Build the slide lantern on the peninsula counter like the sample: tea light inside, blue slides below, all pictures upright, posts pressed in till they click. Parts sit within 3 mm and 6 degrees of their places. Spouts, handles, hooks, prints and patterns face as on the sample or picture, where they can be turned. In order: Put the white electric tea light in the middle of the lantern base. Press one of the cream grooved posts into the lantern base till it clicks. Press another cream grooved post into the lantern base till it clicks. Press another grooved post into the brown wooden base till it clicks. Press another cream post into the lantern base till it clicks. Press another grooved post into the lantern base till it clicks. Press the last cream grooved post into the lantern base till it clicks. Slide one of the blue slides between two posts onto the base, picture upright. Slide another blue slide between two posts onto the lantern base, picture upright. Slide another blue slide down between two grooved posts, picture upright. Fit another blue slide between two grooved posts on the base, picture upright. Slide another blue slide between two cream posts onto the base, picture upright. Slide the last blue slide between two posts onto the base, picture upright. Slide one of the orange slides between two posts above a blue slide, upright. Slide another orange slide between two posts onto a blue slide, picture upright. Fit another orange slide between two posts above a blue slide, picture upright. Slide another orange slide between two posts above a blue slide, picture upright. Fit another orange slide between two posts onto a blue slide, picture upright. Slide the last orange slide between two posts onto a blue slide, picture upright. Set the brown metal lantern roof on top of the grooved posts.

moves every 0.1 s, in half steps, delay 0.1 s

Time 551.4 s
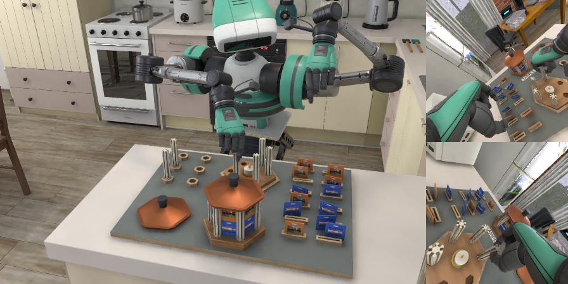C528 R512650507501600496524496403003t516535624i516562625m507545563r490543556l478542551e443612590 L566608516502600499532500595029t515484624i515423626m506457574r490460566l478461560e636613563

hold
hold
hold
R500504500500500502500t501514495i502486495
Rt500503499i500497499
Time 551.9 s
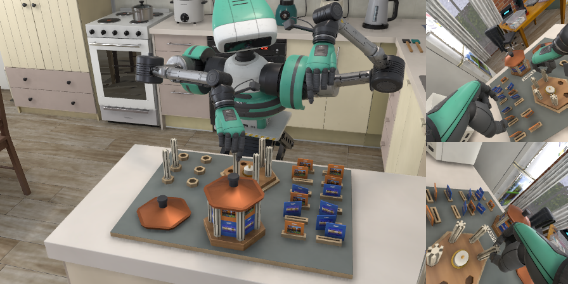C528 R512651507501600496524496403003t516535624i516562625m507545563r490543556l478542551e443612590 L566608516502600499532500595029t515484624i515423626m506457574r490460566l478461560e636613563

Rt500499500i500501500
R500498500
R500482500t500499500i500501500
R498466500t500499500i500501500
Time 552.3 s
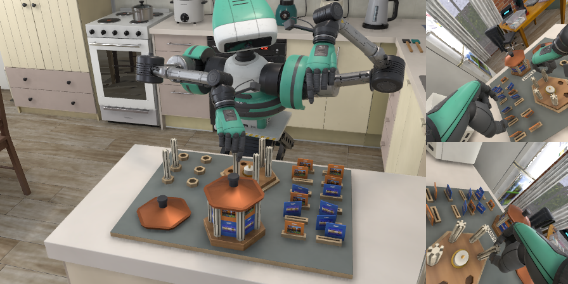C528 R512651507500600497524497403006t516533624i516564626m507545563r490543556l478542551e443611590 L567608516502600499532500595029t515484624i515423626m506457574r490460566l478461560e636613563

R488462503500504500500t500493500i500505500m500500502r500499501l500499501
R475470507500512500500t500490500i500506500m500499506r500499502
R455480509502524500500t499492500i499504500r500498506l500499504
R439486511502532500500t499497500m499500506r500499504
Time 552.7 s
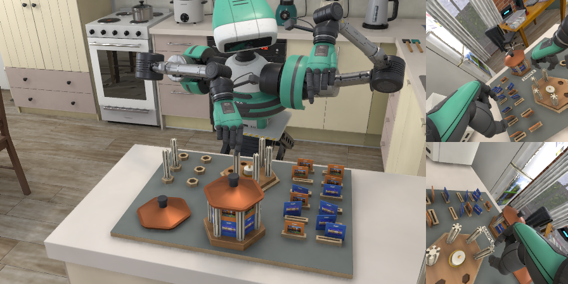C528 R509645507500600497520497402014t516527624i516568626m507544565r490542557l478541551e443609591 L567608516502600499532500595029t515484624i515423626m506457574r490460566l478461560e636613563

R429492512502536502500m499500506r500499506l501499506
R425492513502536502500r500499505
R423494515502538500500l501499504
R425496515502538500500
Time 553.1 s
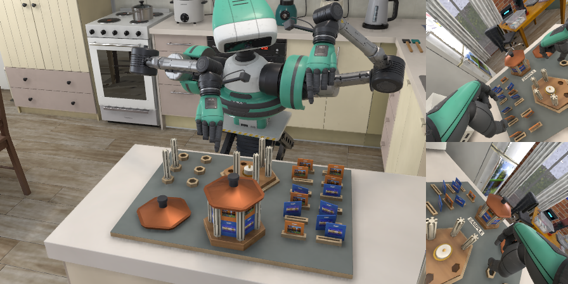C528 R496642510499600498497498400018t515524624i515570626m506543573r490541564l478539557e437606596 L566608516502600499532500595029t515484624i515423626m506457574r490460566l478461560e636613563

R425496513502538502500m500500501r500500501
R425498513502536502500
R425498515502538500500
R425498515502538500500
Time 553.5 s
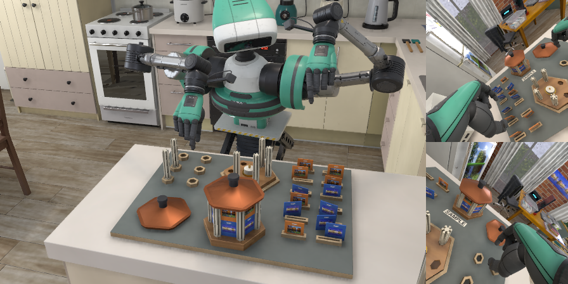C528 R479642513499600499468499405018t515524624i515570626m506543574r490540566l479539559e431604602 L566608516502600499532500595029t515484624i515423626m506457574r490460566l478461560e636613563

R425498515502538502500
R429500512502534502500
R441504511500528500500
R455508507500522500500 L500500500
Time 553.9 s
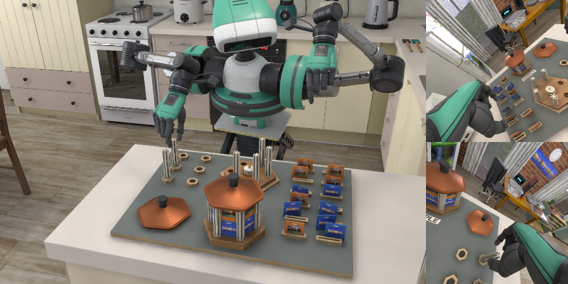C528 R466642515499600501447500415018t515524624i515570626m506543574r490540566l479539559e429604605 L566608516502600499532500595029t515484624i515423626m506457574r490460566l478461560e636613563

R474512505
R490516503
R500512500
hold
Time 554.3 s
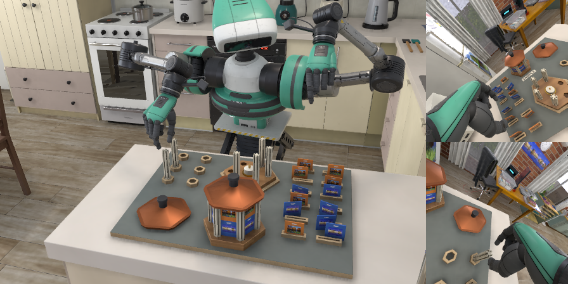C528 R459644517499600501439500421018t515524624i515570626m506543574r490540566l479539559e426605607 L566608516502600499532500595029t515484624i515423626m506457574r490460566l478461560e636613563

R500500500
hold
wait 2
R500516502500502498500
R500530502t500502500i500497500
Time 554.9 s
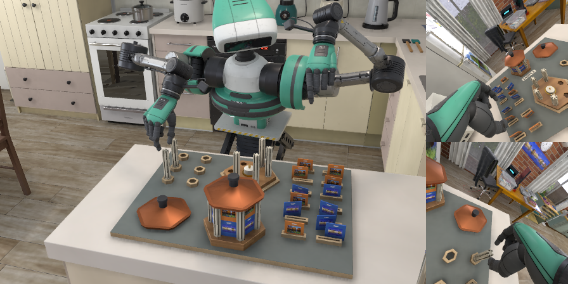C528 R459645516499600501439500420018t515524624i515570626m506543574r490540566l479539559e427605607 L566608516502600499532500595029t515484624i515423626m506457574r490460566l478461560e636613563

R500536502t500504500i500494500
R500530502500502500500t500504500e498504500
R500518502t500504500i500494500
R502506500t500504500i500494500
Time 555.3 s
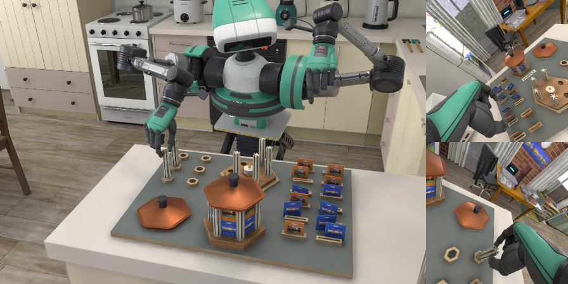C528 R459652517500600501438501422012t515528624i515565626m506543574r490540566l479539559e426607606 L566608516502600499532500595029t515484624i515423626m506457574r490460566l478461560e636613563

Ri500494500
R500500500t500503500i501494500
Rt500504499i501494498
Rt501513496i502487495m500500497r500500498l500500498
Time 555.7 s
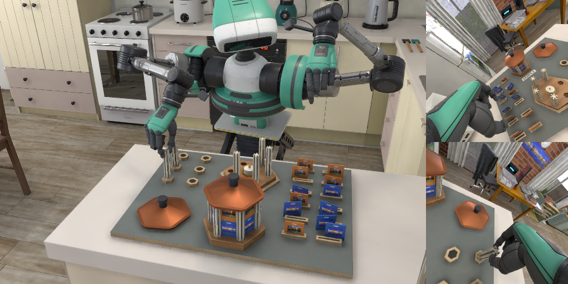C528 R459652517500600501438500422007t515530624i516559626m506543574r490540566l479539559e426607606 L566608516502600499532500595029t515484624i515423626m506457574r490460566l478461560e636613563

Rt502521493i503480491r500500497l501500497
R500490500t503523492i504479491m500500497r500500497
R500472500i504479491m500500497r500500497l501501497
R515462504m500500497r500500497
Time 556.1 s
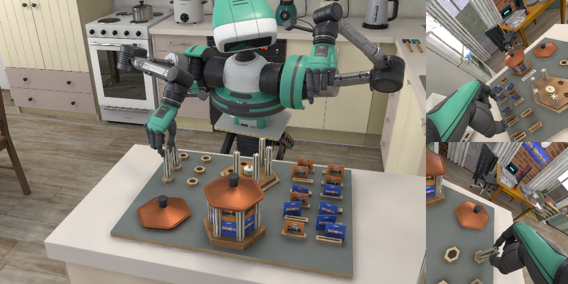C528 R459651517500600501438501422005t515531624i518558625m506544571r490540563l479539557e426607606 L566608516502600499532500595029t515484624i515423626m506457574r490460566l478461560e636613563

R541462509500502500500t502522492i501478490m500500497r500500497l500500498
R573470518500506500500m500500497r500500497l500500498
R595480521500508500500
R607488524500508500500t505522492m500500497r500501497l500501498
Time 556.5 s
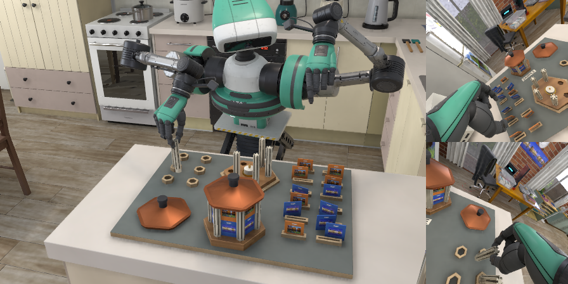C528 R469644519500600501436500423004t513532624i520558626m506544567r490540559l479540554e429603605 L566608516502600499532500595029t515484624i515423626m506457574r490460566l478461560e636613563

R612492525500508500500
R612492525500510500500t507521492m500500497
R612494525502510500500m500501498r499501499l500501499
R614494525502510500500
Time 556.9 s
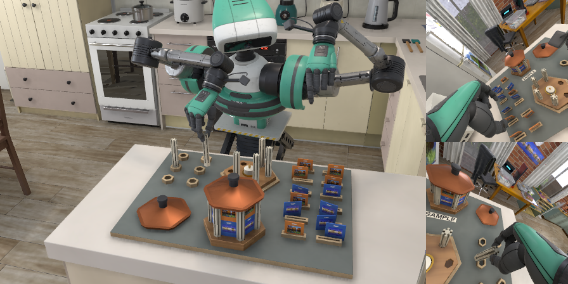C528 R494642525500600501430500428004t515532624i520558626m506544563r490541557l478541552e445598595 L566608516502600499532500595029t515484624i515423626m506457574r490460566l478461560e636613563

R612496525500510500500
R603498522500508500500r500502499
R587502518500506498500
R558508513500504498500
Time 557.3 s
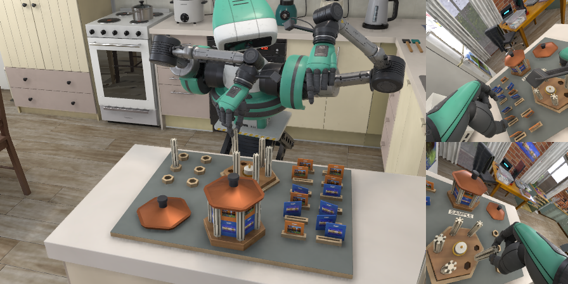C528 R513642529499600501427500432005t516532624i520558626m506545563r490543556l478541551e457596591 L567608516502600499532500595029t515484624i515423626m506457574r490460566l478461560e636613563

R527514507t506522492
R506514503
hold
R500502500
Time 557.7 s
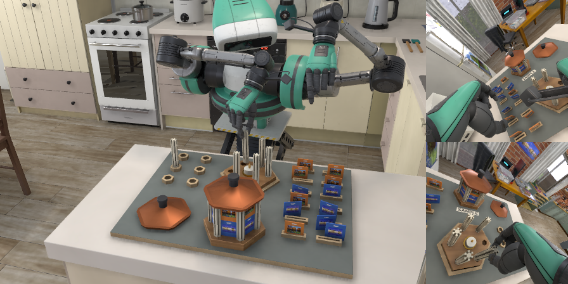C528 R519644530500600501426500433005t518532624i520558626m506545563r490543556l478541551e463597589 L566608516502600499532500595029t515484624i515423626m506457574r490460566l478461560e636613563

hold
hold
hold
hold
R498500502502500504500
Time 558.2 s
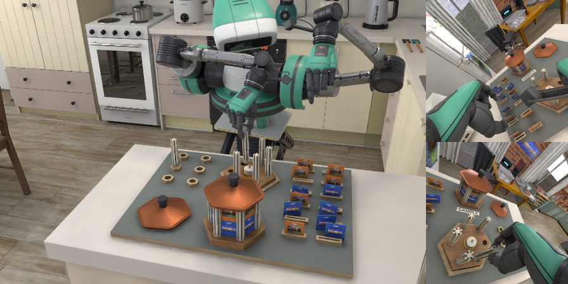C528 R519645530500600501426501433005t518532624i520558626m506545563r490543556l478541551e463597589 L566608516502600499532500595029t515484624i515423626m506457574r490460566l478461560e636613563

R498500504503500506500
R500498504503500508500
R500498502503500506500
R500500502502500504500
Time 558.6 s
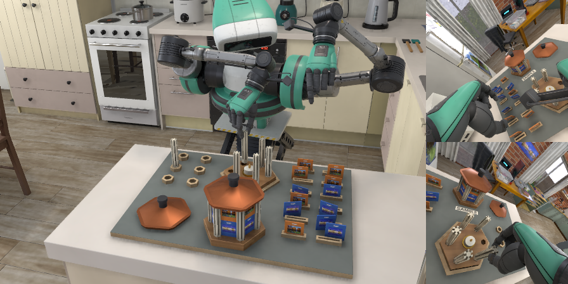C528 R518645531496600502426499433005t518532624i520558626m506545563r490543556l478541551e464597588 L566608516502600499532500595029t515484624i515423626m506457574r490460566l478461560e636613563

hold
hold
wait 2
R498500500t505522492
R496504500498502500500
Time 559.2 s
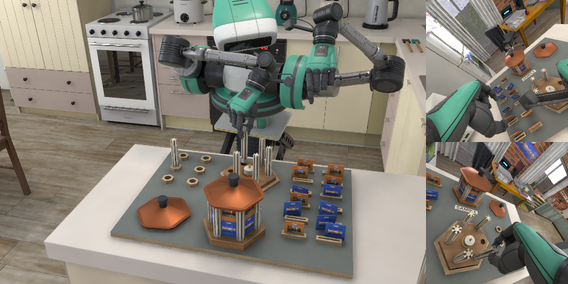C528 R518645531495600503426499433005t518532624i520558626m506545563r490543556l478541551e465597588 L566608516502600499532500595029t515484624i515423626m506457574r490460566l478461560e636613563

R496510502
R498512502
R500510500
R500510500
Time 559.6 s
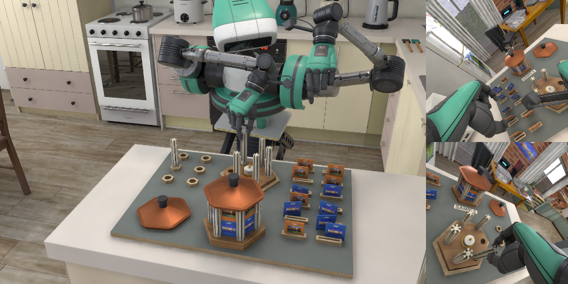C528 R518646531495600502425498434005t521531624i520558626m506545563r490543556l478541551e464597588 L566608516502600499532500595029t515484624i515423626m506457574r490460566l478461560e636613563

R500512500
R500516500
R500520500t501522492
R500524500502500500500
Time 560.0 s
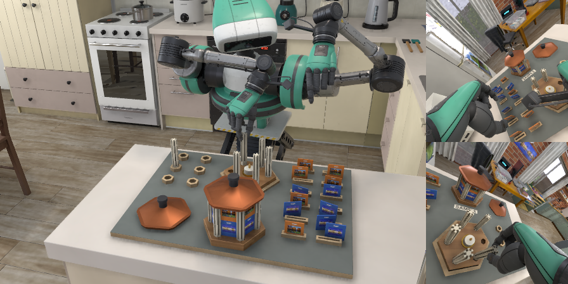C528 R518647531496600502425498434005t521531624i520558625m506545563r490543556l478541551e464597588 L566608516502600499532501595029t515484624i515423626m506457574r490460566l478461560e636613563

R502526500t497522492
R502500498
hold
R500500496
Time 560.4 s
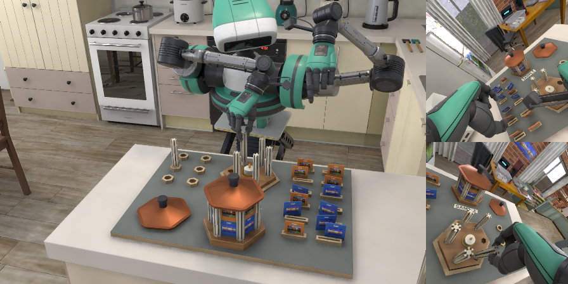C528 R518647531496600502425498434005t516531624i520558625m506545563r490543556l478541551e464598588 L566608516502600499532501595029t515484624i515423626m506457574r490460566l478461560e636613563

hold
Rt506521493
hold
R500500500
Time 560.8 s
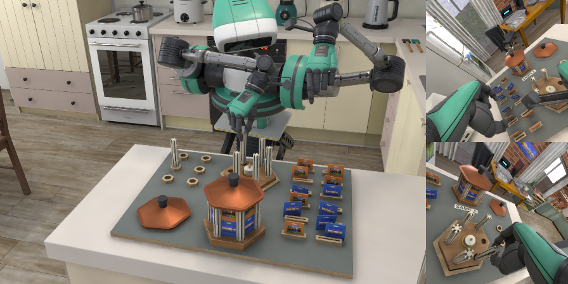C528 R518647531496600502425498434005t513532624i520557625m506545563r490543556l478541551e464597588 L567608516502600499532500595029t515484624i515423626m506457574r490460566l478461560e636613563

R500494500
R500488500
Rt506517495i499483493
Rt505510497i497490496
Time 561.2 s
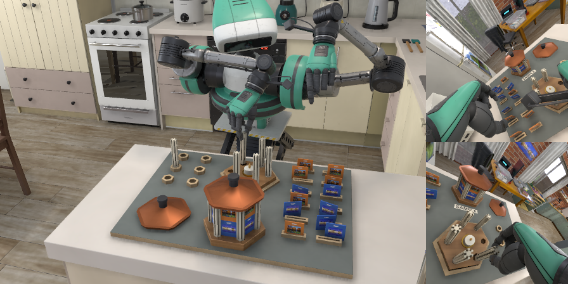C528 R518646531496600502425498434005t514531624i520557625m506545563r490543556l478541551e464597588 L566608516502600499532500595029t515484624i515423626m506457574r490460566l478461560e636613563

hold
Rt502510497
Rt500510498
hold
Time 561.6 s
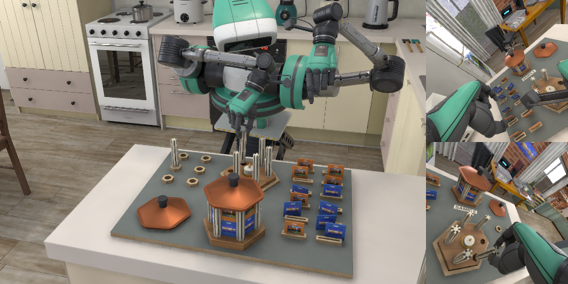C528 R518646531496600502425498434006t518531624i516558625m506545563r490543556l478541551e464597588 L566608516502600499532500595029t515484624i515423626m506457574r490460566l478461560e636613563

Rt499512497i502489496
Ri502488496
Rt499513496
R502500500500490496500i502487496
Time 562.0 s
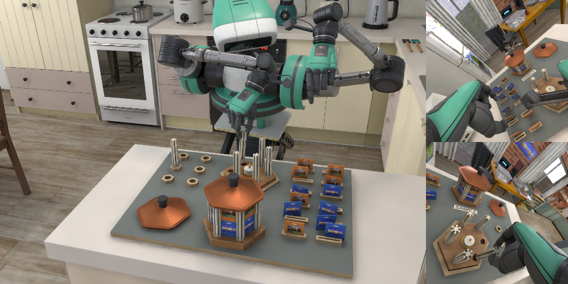C528 R518646531496600502425498434006t517530624i516558625m506545563r490543556l478541551e464597588 L566608516502600499532500595029t515484624i515423626m506457574r490460566l478461560e636613563

R502502500499478492500t500513496i502486495
R500506498499476494500t501513496i503485495
R498508498500484496500t501514496i503485494
R500510500i503484494
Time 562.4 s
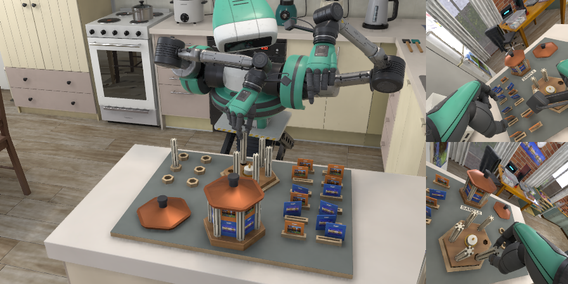C528 R518646530499600502433501426006t516531624i516558626m506545563r490543556l478541551e460598589 L566608516502600499532500595029t515484624i515423626m506457574r490460566l478461560e636613563

R500510500
R500512500
R500514500t500516495i502484494
R500518502t500518494i502482493
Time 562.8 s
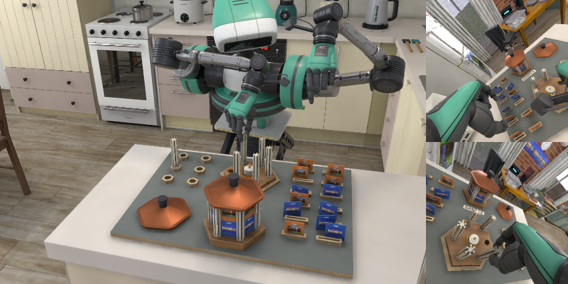C528 R518648530500600501435501424006t516531624i517558625m506545563r490543556l478541551e459598589 L567608516502600499532500595029t515484624i515423626m506457574r490460566l478461560e636613563

R500522500t501520493i503479491
R500524500t502522492i504477490
R500528500i504478490
R500500498502500500500
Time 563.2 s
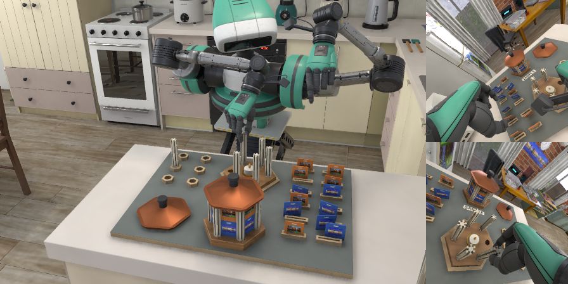C528 R518648530500600501435500424005t515531624i516558625m506545563r490543556l478541551e459599589 L566608516502600499532501595029t515484624i515423626m506457574r490460566l478461560e636613563

hold
hold
hold
hold
